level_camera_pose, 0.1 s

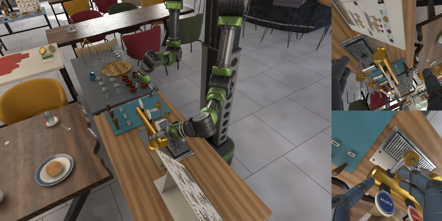R -180 736 997, 1 99 -12, 96 -4 -28, 42, tips 0 -30 145, 12 29 146, -12 29 147. L -52 710 614, -37 84 40, -93 -35 -11, 126, tips 0 75 146, 12 -74 147, -12 -74 147. Base. Camera 1003, -5 66 75, 100 8 0
R455684499501599488596496472042t500500500i500500500m500500500 L487678403463584540407465489126t500500500i500500500m500500500 B500500500

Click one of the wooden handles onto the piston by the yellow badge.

R439690502502600491597496477042m500499500 Lt500500499m500499500
